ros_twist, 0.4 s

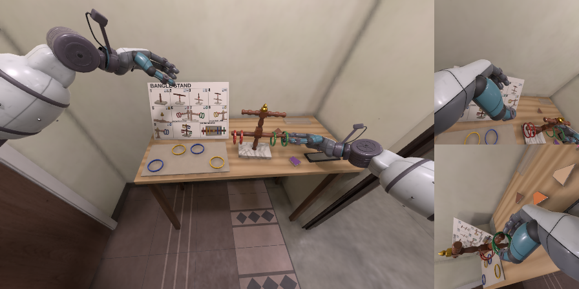R 741 -286 114, 3 100 -1, 84 -3 -53, 47, tips 21 24 153, 33 89 154, 8 93 154. L 764 210 366, 15 -81 -57, -98 -18 0, 67, tips 21 -14 153, 34 -102 154, 9 -102 154. Base. Camera 230 6 554, 72 5 -70, 7 -100 0

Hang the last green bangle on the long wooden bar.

right_twist: {linear: {x: 0.029, y: 0.004, z: -0.005}, angular: {x: 0.02, y: 0.00, z: 0.02}}
right_gripper: {position: 0.032}
right_thumb: {thumb_x: 0.000, thumb_y: 0.000, thumb_z: 0.000}
right_index: {index_x: 0.000, index_y: 0.000, index_z: 0.000}
right_middle: {middle_x: 0.000, middle_y: 0.000, middle_z: 0.000}
left_twist: {linear: {x: 0.000, y: 0.000, z: 0.000}, angular: {x: 0.00, y: 0.00, z: 0.00}}
left_gripper: {position: 0.068}
left_thumb: {thumb_x: 0.000, thumb_y: 0.000, thumb_z: 0.000}
left_index: {index_x: 0.000, index_y: 0.000, index_z: 0.000}
left_middle: {middle_x: 0.000, middle_y: 0.000, middle_z: 0.000}
cmd_vel: {linear: {x: 0.000, y: 0.000}, angular: {z: 0.000}}
